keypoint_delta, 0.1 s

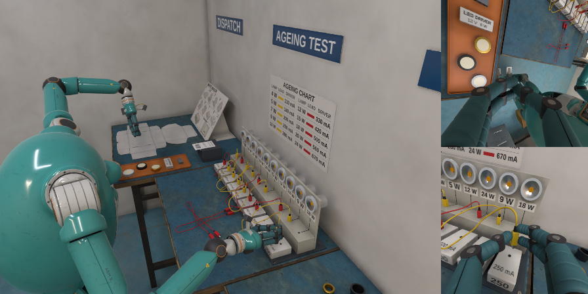R 161 714 790, 85 14 51, 53 -27 -80, 6, tips 0 -12 143, 12 12 145, -12 12 145. L -426 594 1351, 24 86 -45, 41 -51 -75, 0, tips 0 5 144, 12 -3 146, -12 -3 146. Base. Camera 824, -2 45 89, 100 3 0

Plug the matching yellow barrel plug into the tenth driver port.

R510528505508476494500482502t500506498i500495498m500494498 L500500500502498497498502503t500499500i500500499m500500499 B500500500
